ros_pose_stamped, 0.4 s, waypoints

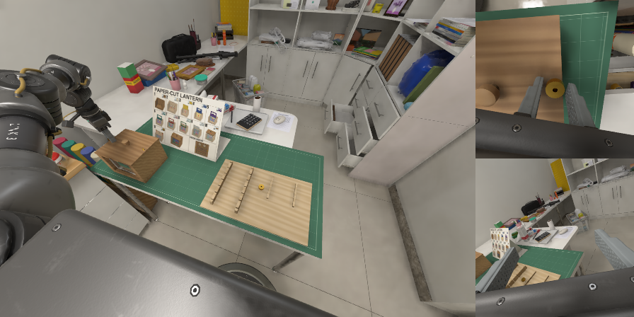R 414 -438 383, 83 56 -7, 54 -83 -15, 110. L 458 743 160, 0 0 -100, 33 94 0, 33. Base. Head 18 49. Camera 124 24 644, 62 20 -76, 31 -95 0
right_pose: {position: {x: 0.4136, y: -0.4381, z: 0.3833}, orientation: {x: -0.714, y: -0.161, z: -0.636, w: 0.246}}
right_gripper: {position: 0.1100}
left_pose: {position: {x: 0.4580, y: 0.7433, z: 0.1597}, orientation: {x: -0.168, y: -0.986, z: -0.001, w: 0.001}}
left_gripper: {position: 0.0333}
base: {forward: 0.0000, left: 0.0000, turn_left: 0.000}
head: {pan: 0.317, tilt: 0.861}

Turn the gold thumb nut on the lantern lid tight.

right_pose: {position: {x: 0.4135, y: -0.4383, z: 0.3832}, orientation: {x: -0.713, y: -0.160, z: -0.636, w: 0.246}}
left_pose: {position: {x: 0.4578, y: 0.7436, z: 0.1599}, orientation: {x: 0.311, y: -0.951, z: -0.001, w: 0.002}}
head: {pan: 0.316, tilt: 0.861}
